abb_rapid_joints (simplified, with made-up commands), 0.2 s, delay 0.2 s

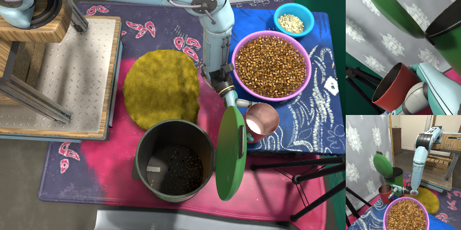R joints -3 91 -2 85 64 -81 83, 920 -233 330, 91 -39 -10, -40 -92 0, 96, tips 17 -15 122, 22 111 122, 3 103 126, -13 104 122, -28 106 101. Torso joints 280. Camera 665 -537 1235, -3 33 -94, 100 6 -1
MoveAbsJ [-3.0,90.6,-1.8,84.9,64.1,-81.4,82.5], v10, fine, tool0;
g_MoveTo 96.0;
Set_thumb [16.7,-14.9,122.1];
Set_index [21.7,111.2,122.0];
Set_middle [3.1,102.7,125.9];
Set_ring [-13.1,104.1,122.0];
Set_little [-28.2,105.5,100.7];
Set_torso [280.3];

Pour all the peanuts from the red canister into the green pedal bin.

MoveAbsJ [-2.9,91.1,-1.8,84.1,64.0,-81.1,82.1], v20, fine, tool0;
g_MoveTo 92.1;
Set_thumb [17.7,3.1,126.1];
Set_index [21.0,101.2,125.0];
Set_middle [3.7,95.6,125.9];
Set_ring [-12.7,102.0,122.0];
Set_little [-28.1,105.2,101.2];
